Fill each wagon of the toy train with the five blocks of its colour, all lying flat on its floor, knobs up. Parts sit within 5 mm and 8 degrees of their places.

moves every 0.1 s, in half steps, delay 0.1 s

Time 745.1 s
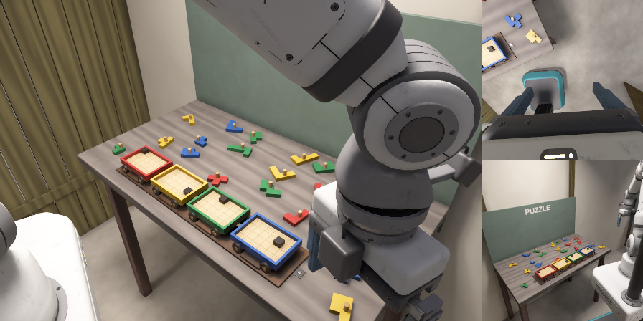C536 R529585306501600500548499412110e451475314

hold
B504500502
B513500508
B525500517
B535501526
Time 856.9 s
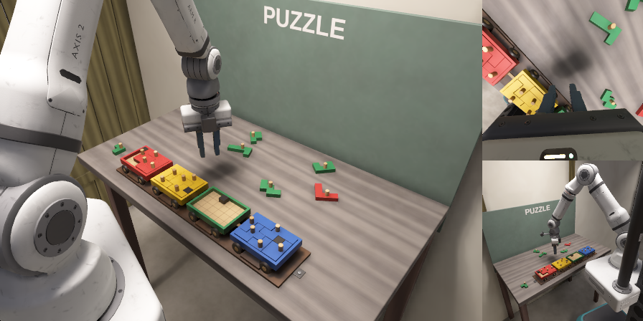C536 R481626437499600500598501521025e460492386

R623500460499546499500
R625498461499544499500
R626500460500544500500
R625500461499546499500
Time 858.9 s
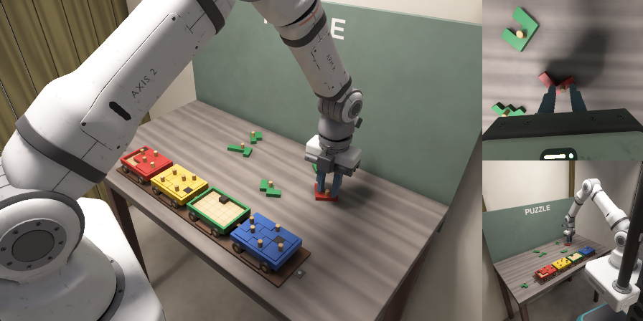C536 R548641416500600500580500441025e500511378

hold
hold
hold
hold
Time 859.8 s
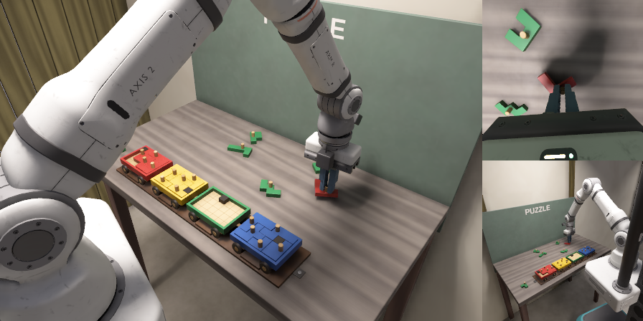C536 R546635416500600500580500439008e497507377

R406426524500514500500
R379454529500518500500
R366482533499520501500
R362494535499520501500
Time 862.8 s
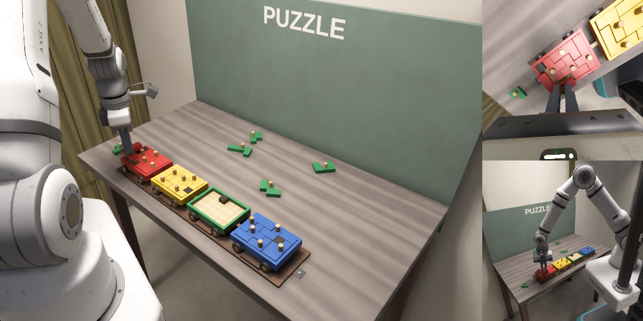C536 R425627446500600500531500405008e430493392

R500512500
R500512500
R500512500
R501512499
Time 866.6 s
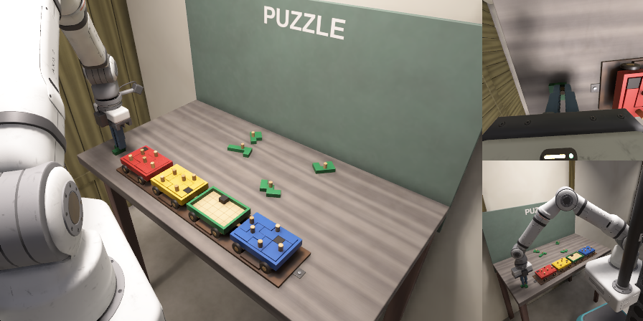C536 R409641474500600500573500431008e421515411

R504462496500502500500
R518432481500510500500
R534416461500522500500
R561428433500534500500
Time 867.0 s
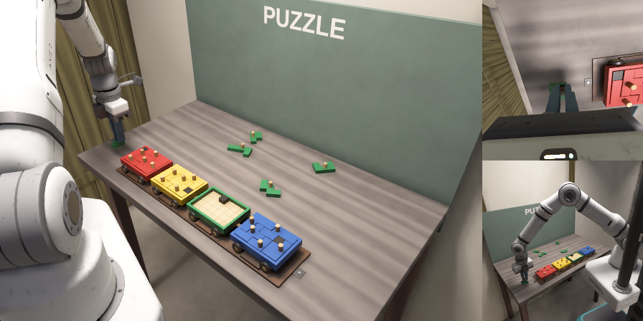C536 R411632472500600500570500428008e422510407

R577456416500544500500
R587482406499548499500
R589492403499550499500
R588498402499550499500
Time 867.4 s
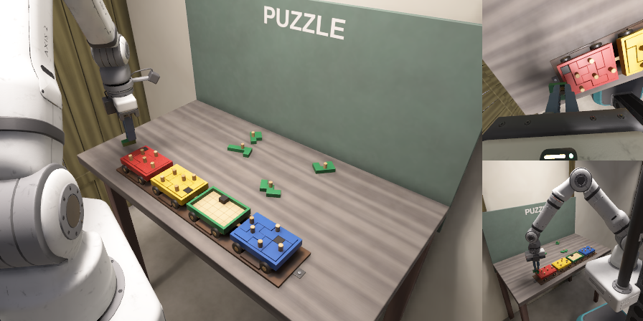C536 R426624455500600500545500411008e430496395

R589500403499550499500
R587500403499550499500
R587500403499550499500
R587500403500550500500
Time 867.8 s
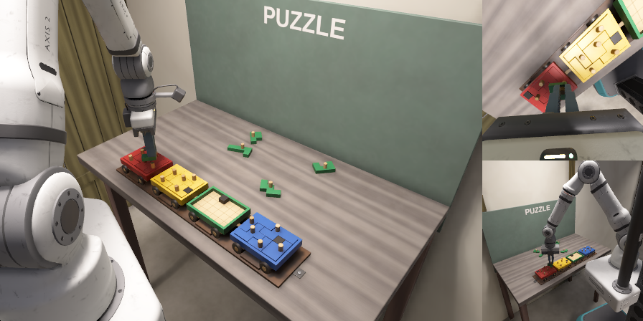C536 R446624433500600500508500400008e442487384

R589500403500550500500
R589500403499550499500
R588500404499550499500
R587500406499550499500
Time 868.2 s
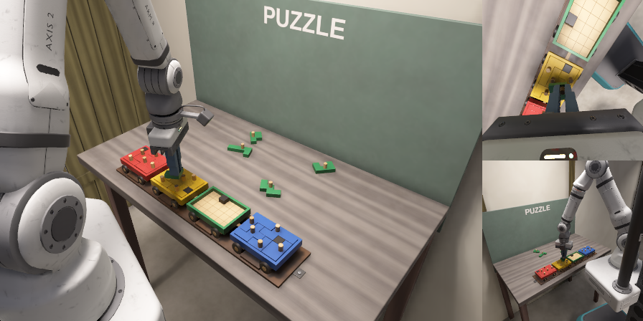C536 R462624416500600500477500403008e449483377

R588500404499550499500
R588498404499550499500
R583500410499548499500
R568500429499538499500
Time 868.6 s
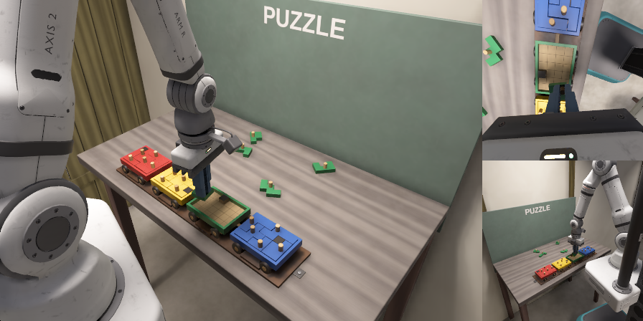C536 R482624395500600501442500419008e461480364

R548502449499526499500
R526506475499514499500
R510512490
R503512500
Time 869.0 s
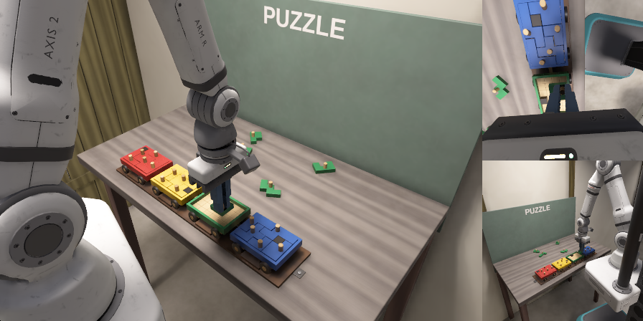C536 R488625388500600500432500427008e466480362

R500508500
hold
hold
hold
R500502500
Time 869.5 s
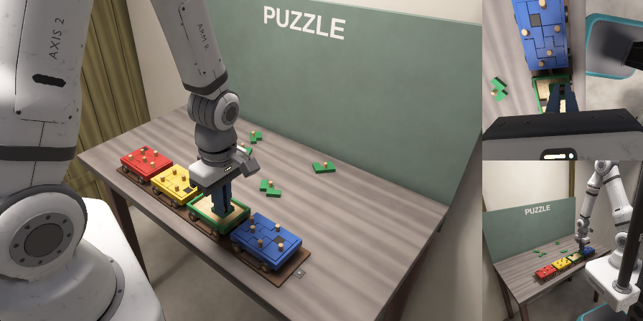C536 R488626388500600500432500427008e466481363

R501504499
R501508499
R501510499
R500512500
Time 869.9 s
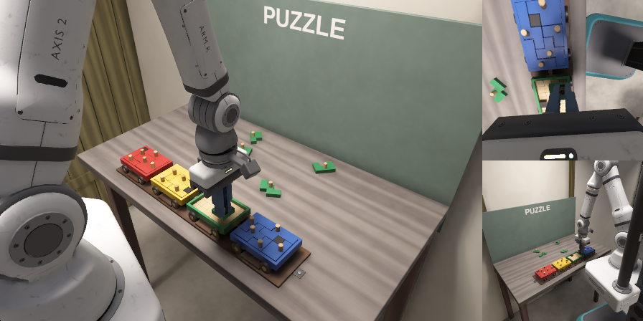C536 R489628388500600500432500427008e467481363

R500512500
R500512500
R500512500
R500512500
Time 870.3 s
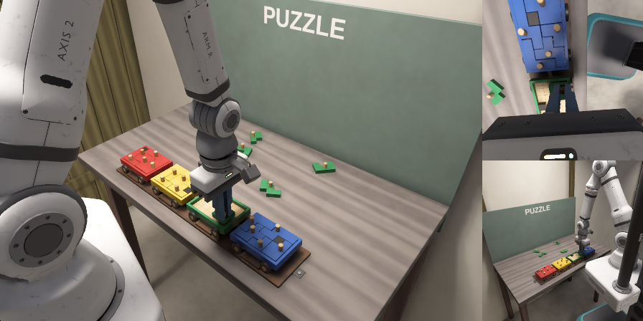C536 R489630388500600500432500427008e469483366

R499512499
R500510497
R501510496
R501508496
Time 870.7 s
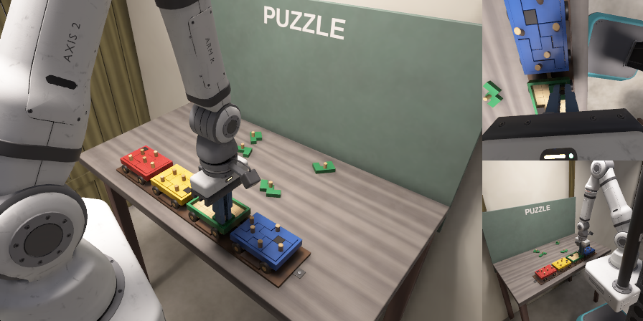C536 R489632388500600500432500427008e471484367

R500506497500500500510
R500502500500500500508
R500502500
hold
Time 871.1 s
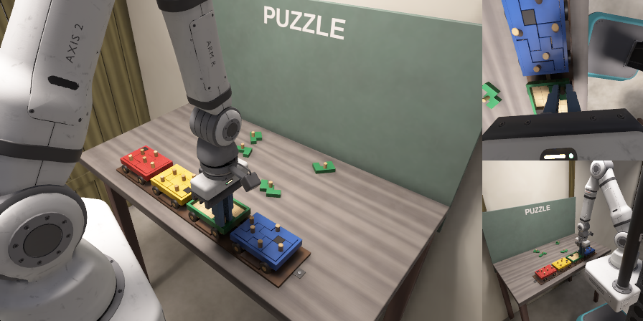C536 R489634388500600500432500427016e472485368

hold
hold
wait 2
R500484500
R500468500
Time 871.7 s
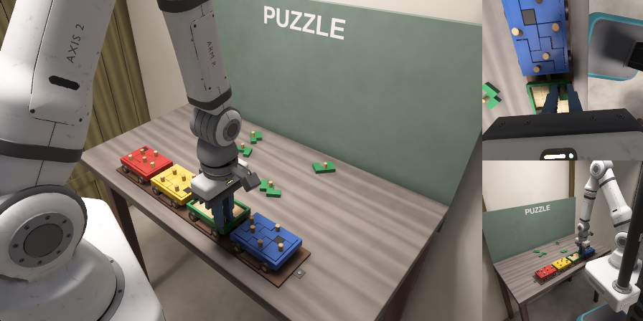C536 R489634388500600500432500427016e472485368

R503466503500496500500
R509478511500488500509
R526490536500470500500
R543496560500450500500
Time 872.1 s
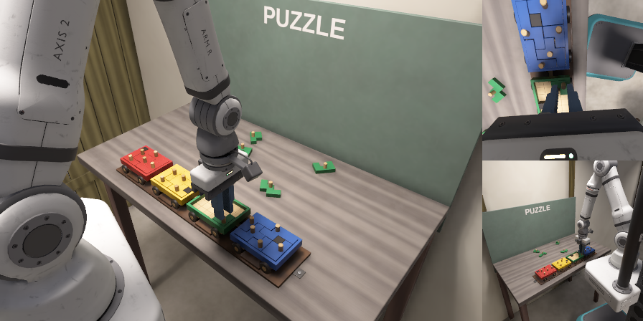C536 R490628389500600500436500423022e468482365

R557500582500434500500
R565502592500424500500
R567502594500420500500
R567506594501420501500
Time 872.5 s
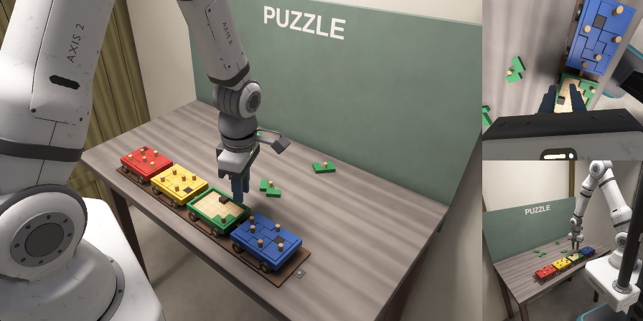C536 R499628403500600500471500404025e472486370

R565524589501424501500
R557542579500432500500
R541546556501450499500
R523536533501470499500
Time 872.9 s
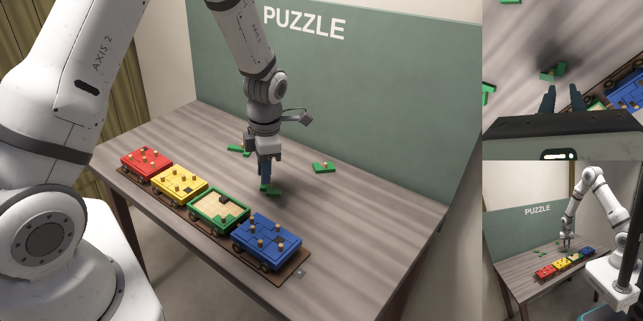C536 R513633422500600499527499404025e481499383

R509518514
R502506504500496500500
R500500500
hold
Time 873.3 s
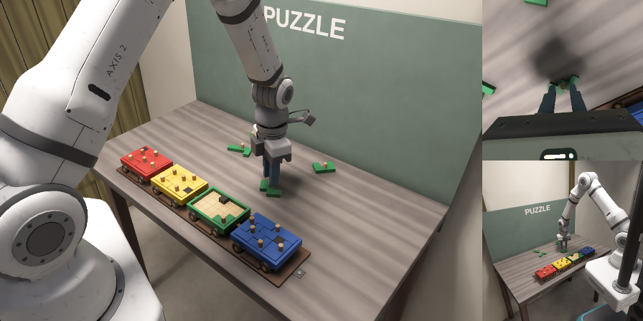C536 R515637425500600500536500407025e482501385

hold
hold
R499510499
R500520500
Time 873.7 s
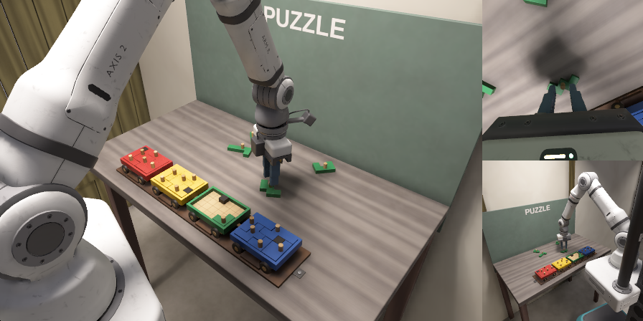C536 R515637425500600500536500407025e482502385

R500524500
R501520499500500500475
hold
R500504500
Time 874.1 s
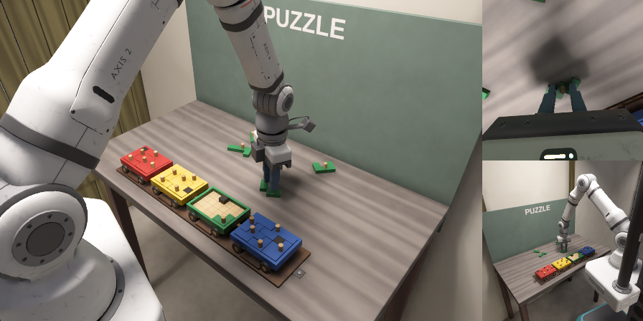C536 R515641425500600500536500407022e484504386

hold
hold
hold
R500498500
R499482499
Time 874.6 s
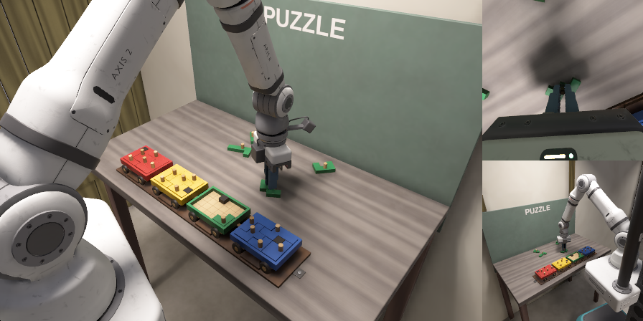C536 R515642425500600500536500407008e484504387

R496462496500496500500
R478432479501480499500
R457416462500458500500
R428426437500434500500
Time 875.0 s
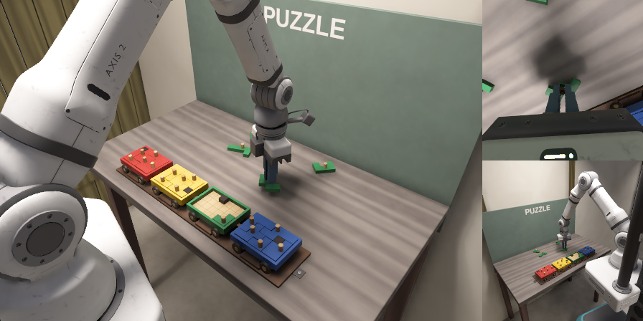C536 R514635424500600500540500408008e481499383

R409454419499416501500
R399482409499408501500
R403494411499408501500
R420500427500426500500
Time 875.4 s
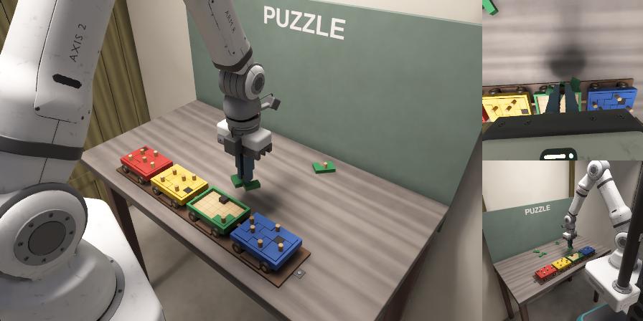C536 R498624409500600500581500441008e469485371

R442502448500446500500
R470508474499470501500
R490512490
R500512500
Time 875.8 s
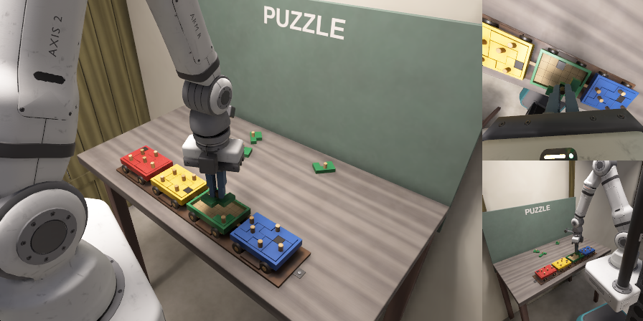C536 R485625398501600500598499478008e463481366

R500508500
hold
hold
hold
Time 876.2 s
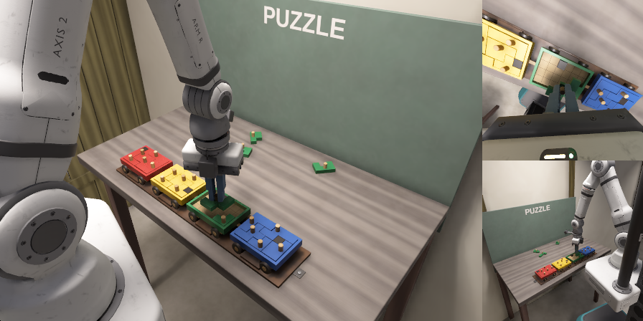C536 R485627398500600500598500479008e464482368

R500502500
R501504501
R501508501
R500510500
R500512500
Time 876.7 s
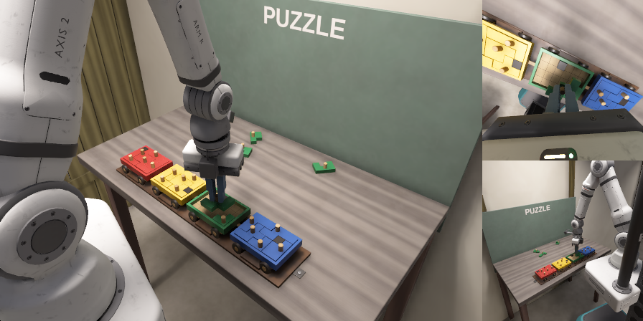C536 R485627398500600500598500479008e464483369

R500512500
R500512500
R500512500
R500512500
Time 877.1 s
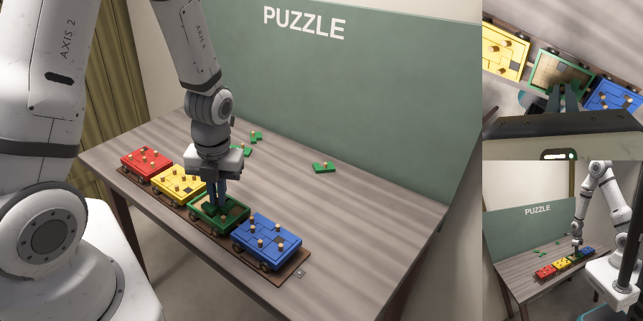C536 R485630398500600500598500479008e466484371

R499512499
R498510496
R498510496
R500508497500502500510
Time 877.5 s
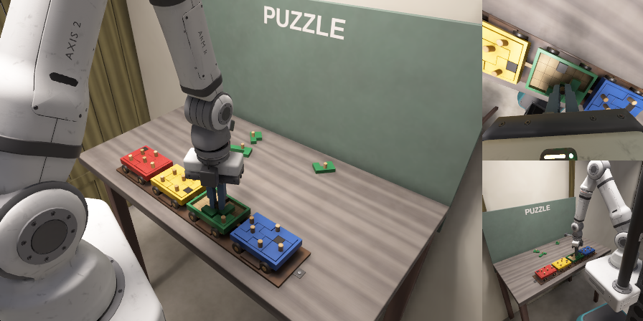C536 R485632398500600500598500479008e467486373

R500506500500502500508
hold
hold
hold
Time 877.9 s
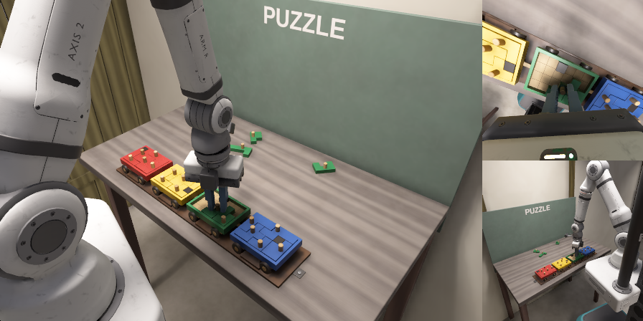C536 R485634397500600500598500478016e468486373

hold
R500480500
R500464503
R503458517500506500500
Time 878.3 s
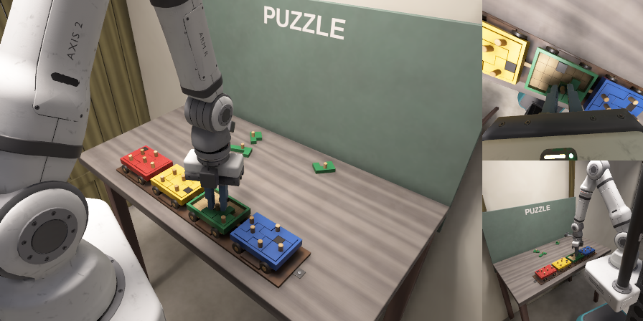C536 R485630397500600500598500478016e466484371

R509468539500514500509
R520482577500526500500
R528492607500536500500
R532500629500544500500
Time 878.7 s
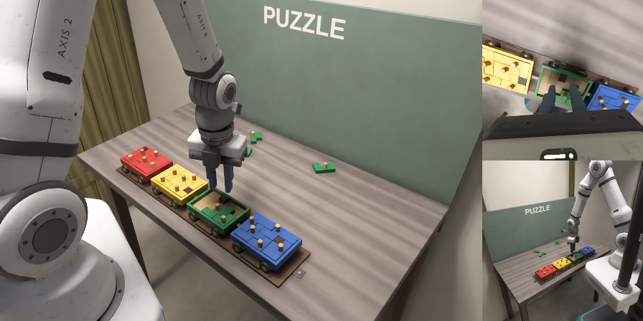C536 R488626411500600500593500463025e465485373

R533500636500548500500
R533500636501548499500
R535500638501548499500
R535500638503546500500
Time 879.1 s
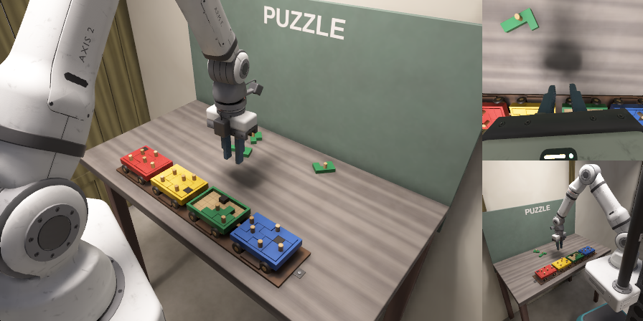C536 R494626435500600499578499438025e466492383

R533500639501546501500
R535506638500548500500
R533514636500548500500
R532534629501544499500
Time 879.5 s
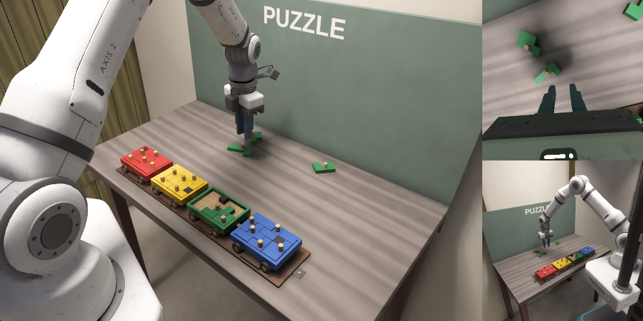C536 R501627466500600499550499414025e470510401

R528552615503540500500
R522554581501528499500
R513540548501516499500
R506518520
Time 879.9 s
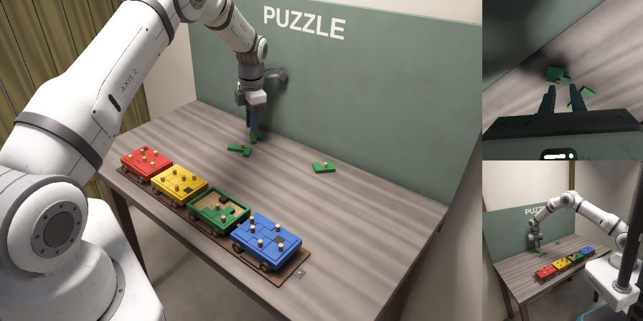C536 R505635483500600499532499405025e473526410

R502508507503502500500
hold
hold
hold
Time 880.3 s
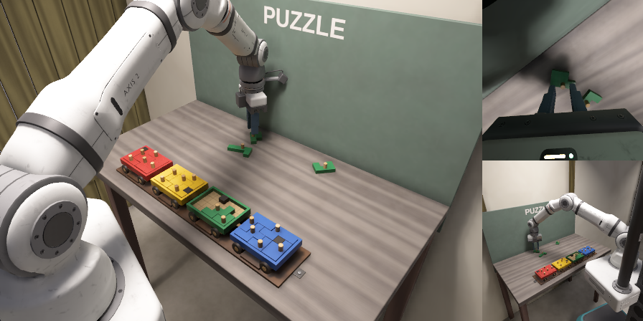C536 R505637484500600500530500405025e473530412

R501510499
R501520499
R501526499
R500520500500500500475
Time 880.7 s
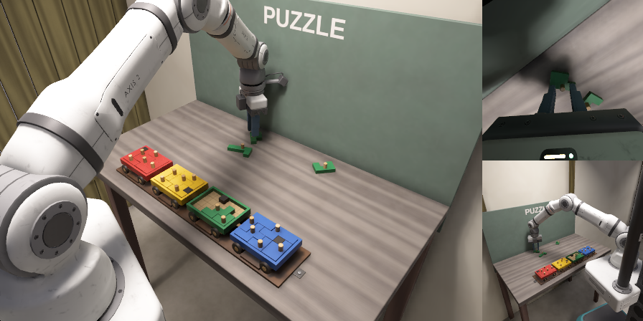C536 R506640484500600500530500405025e474531412

R500512500
hold
R500500500
hold
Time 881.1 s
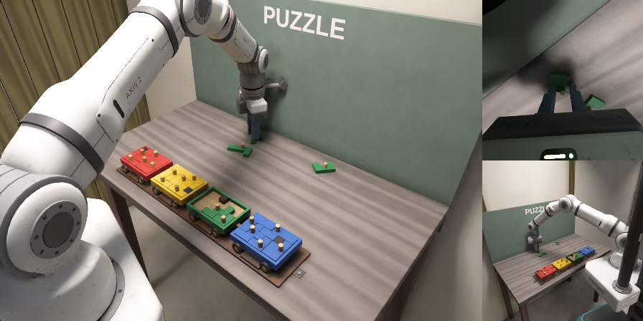C536 R506642484500600500530500405025e474532413

hold
hold
hold
hold
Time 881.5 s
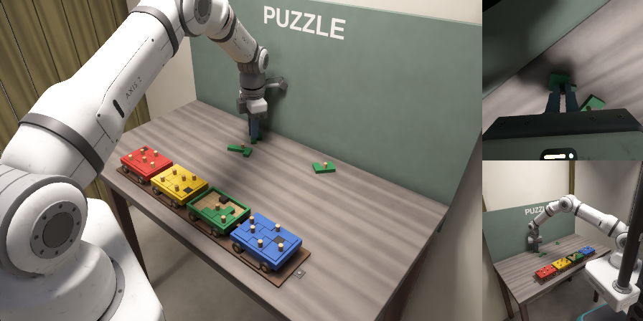C536 R506642484500600500530500405008e474532413

hold
R500496500
R499482499
R497460494500502500500
R491430472500510500500
R480414443500516500500
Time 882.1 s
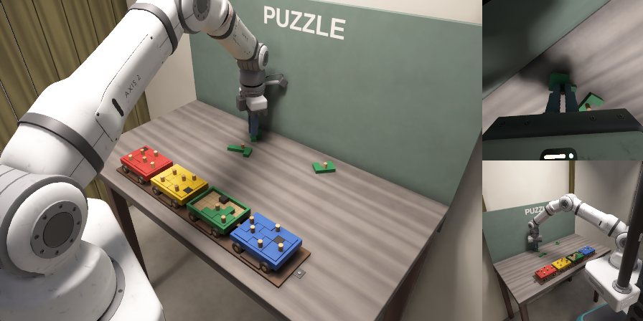C536 R505637483500600500529500404008e473526410

R468426406500526500500
R456454381499532501500
R453482367497536500500
R451494363497538500500
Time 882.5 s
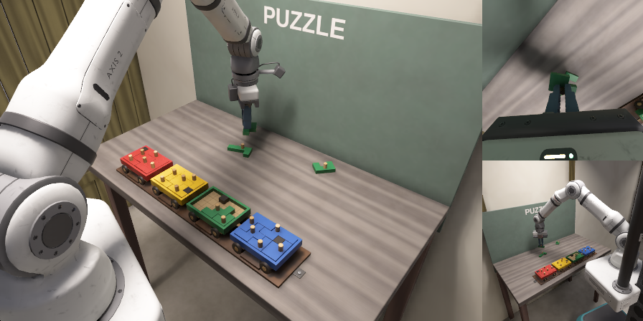C536 R500625468500600501514501401008e469509400

R451500363497538500500
R451500363499538501500
R454500363500538500500
R453500364500538500500
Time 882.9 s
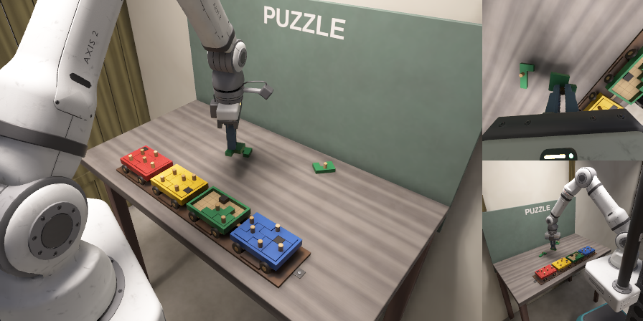C536 R489624437500600500485500401008e464491383

R451500365497538500500
R454500371497536500500
R463500396499528501500
R474500426500520500500
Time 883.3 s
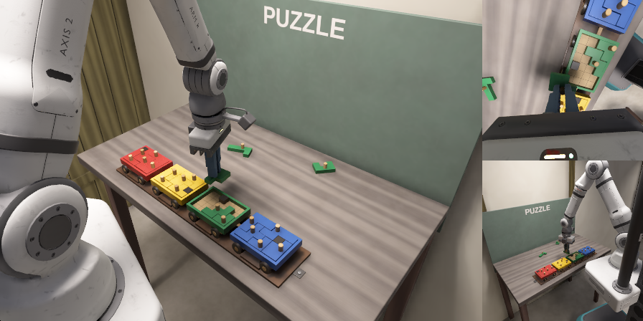C536 R481624414500600500463500407008e460484374

R486506462
R495512485499504499500
R500512500
R501508501
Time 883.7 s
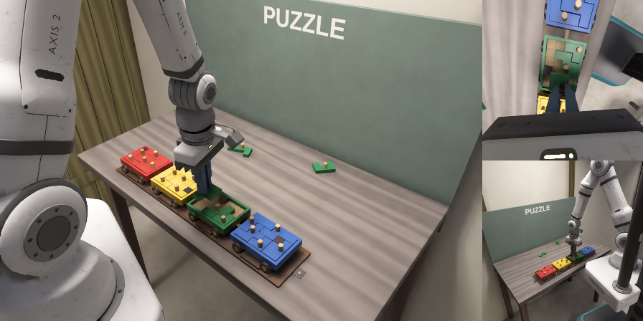C536 R478625403500600500455500411008e459482370

hold
hold
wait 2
R500500500
R500504500
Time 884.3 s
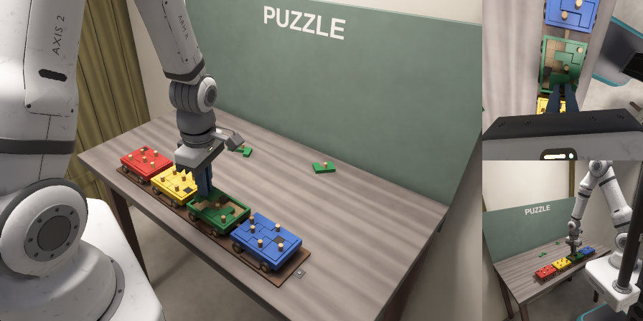C536 R478626404501600500454500411008e460482371

R500506500
R500510500
R500512500
R500512500
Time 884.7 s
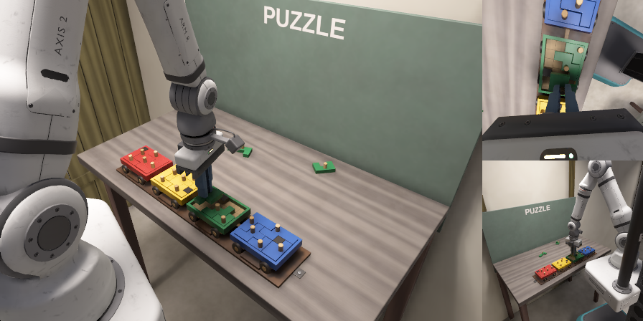C536 R478628403500600500455500411008e460483372

R500510500
R499512499
R499512499
R500512500
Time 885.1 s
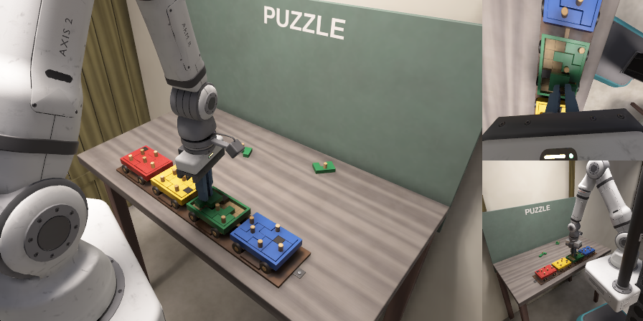C536 R478631403500600500455500411008e462485375

R500510500
R501512499
R500510497
R501506499500500500510
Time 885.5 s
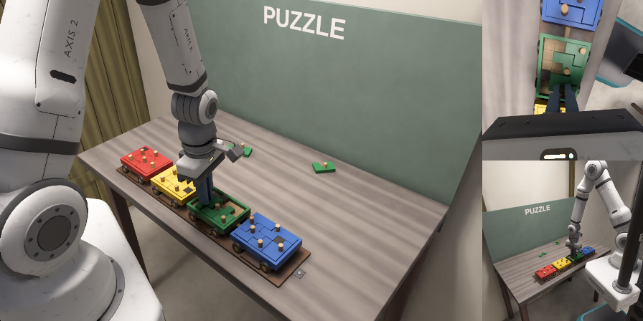C536 R478633403500600500455500411008e463486376

R500502500500500500508
hold
hold
hold
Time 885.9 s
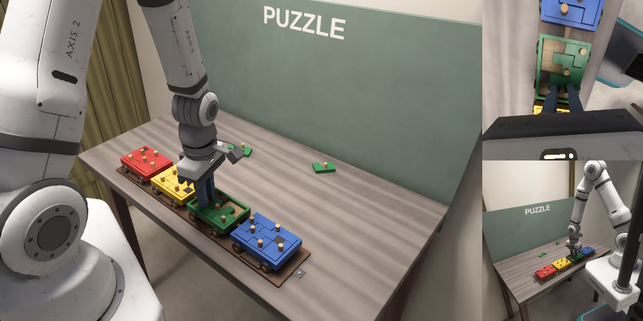C536 R478633403500600500455500411016e463487377

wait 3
R500482500
R500466500
R506456503501502501500
R517462508502506504509
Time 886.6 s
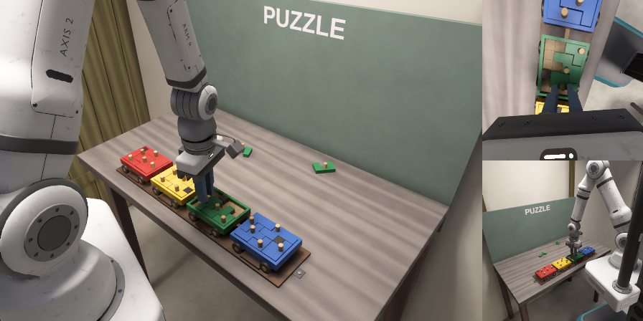C536 R478628403500600500454500411016e461483372

R547476526503514506500
R578490543504522507500
R603500557506528508500
R618500565509532511500
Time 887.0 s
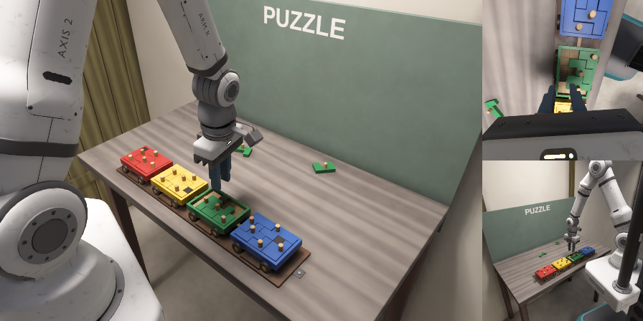C536 R489625409496600503445500417025e464484371

R623500568509534511500
R623500568510536510500
R623500568510536510500
R623500568512534508500
